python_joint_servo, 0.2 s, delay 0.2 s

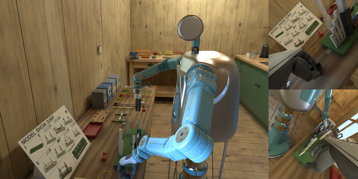R joints 64 69 -80 108 108 -56 -67, 370 -259 164, 0 0 -100, -4 100 0, 33, tips 15 23 124, 21 70 125, 4 71 125. L joints 29 69 -73 119 5 -44 72, 356 288 45, -1 0 -100, -98 18 0, 17, tips 15 -29 124, 21 -60 126, 4 -62 125. Torso joints 363. Base. Camera 208 1074 725, 14 -94 -30, -99 -14 -1
right.servo_j([1.111, 1.212, -1.396, 1.888, 1.890, -0.974, -1.174])
right.gripper.move(0.033)
right.move_thumb(0.015, 0.023, 0.124)
right.move_index(0.021, 0.070, 0.125)
right.move_middle(0.004, 0.071, 0.125)
left.servo_j([0.500, 1.205, -1.278, 2.082, 0.095, -0.765, 1.263])
left.gripper.move(0.017)
left.move_thumb(0.015, -0.029, 0.124)
left.move_index(0.021, -0.060, 0.126)
left.move_middle(0.004, -0.062, 0.125)
torso.move(0.363)
base.move(0.000, 0.000, 0.000)

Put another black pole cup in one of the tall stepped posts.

left.servo_j([0.537, 1.266, -1.257, 2.179, 0.176, -0.812, 1.228])
left.gripper.move(0.002)
left.move_thumb(0.017, -0.046, 0.119)
left.move_index(0.020, -0.048, 0.122)
left.move_middle(0.004, -0.056, 0.123)
